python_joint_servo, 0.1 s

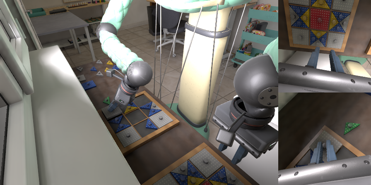R joints 39 -1 -88 91 4 -111 114, 555 238 54, 53 -33 -78, -53 -85 0, 12. L joints -15 108 -42 123 68 -33 41, 361 630 131, 0 -1 -100, 0 -100 1, 28. Torso joints 852. Base. Camera 636 751 502, -30 -74 -60, -90 42 -7
right.servo_j([0.687, -0.012, -1.534, 1.594, 0.078, -1.942, 1.994])
right.gripper.move(0.012)
left.servo_j([-0.268, 1.883, -0.732, 2.150, 1.191, -0.569, 0.709])
left.gripper.move(0.028)
torso.move(0.852)
base.move(0.000, 0.000, 0.000)

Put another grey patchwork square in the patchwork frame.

right.servo_j([0.678, -0.011, -1.538, 1.578, 0.070, -1.925, 1.996])
right.gripper.move(0.000)
left.servo_j([-0.268, 1.883, -0.732, 2.151, 1.191, -0.570, 0.710])
